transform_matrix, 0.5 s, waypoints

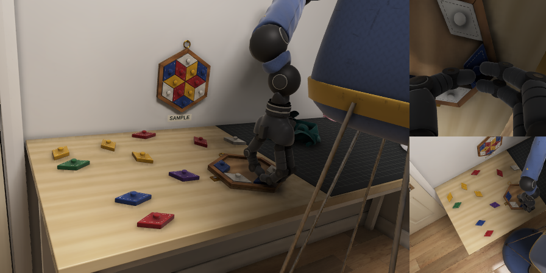R 361 -126 825, 0 0 -100, -99 12 0, 3, tips 0 -15 159, 15 12 161, -15 8 159. Base. Camera -49 601 1216, 62 -71 -34, -72 -69 12
matrix: -0.122 -0.993 0.003 0.361 -0.993 0.122 0.001 -0.126 -0.002 -0.002 -1.000 0.825; gripper: 0.003; thumb: 0.000 -0.015 0.159; index: 0.015 0.012 0.161; middle: -0.015 0.008 0.159
base: 0.000 0.000 0.000

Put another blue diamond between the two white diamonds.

matrix: -0.122 -0.993 0.010 0.359 -0.993 0.122 0.005 -0.125 -0.006 -0.009 -1.000 0.820; gripper: 0.000; thumb: 0.000 -0.013 0.157; index: 0.015 0.007 0.158
